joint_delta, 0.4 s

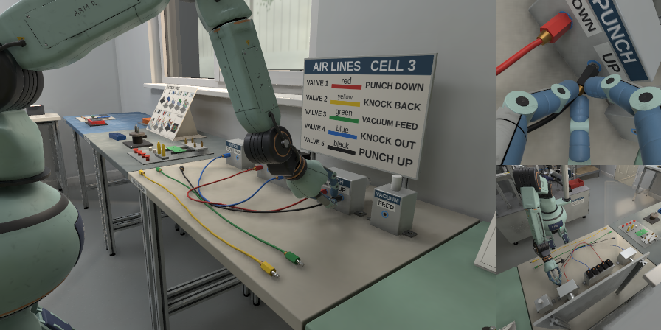R joints 25 48 107 -37 -38 80, 593 -201 49, 78 0 -62, 29 -89 36, 7, tips 0 -8 148, 13 7 146, -8 6 148. Torso joints 274. Base. Camera -2 -705 349, 55 79 -28, 82 -57 0

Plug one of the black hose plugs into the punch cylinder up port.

R493509472496513512493t500503496i500500500m507491494 B500500500
